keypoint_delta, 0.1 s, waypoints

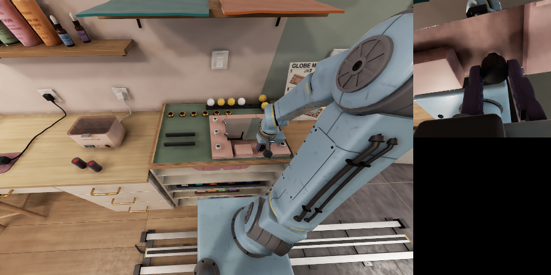R 239 520 356, -1 100 0, 100 1 4, 27. Base. Camera 576, 0 79 62, 100 0 0

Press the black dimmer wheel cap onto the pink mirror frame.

R500505500526501501473501499 B500500500
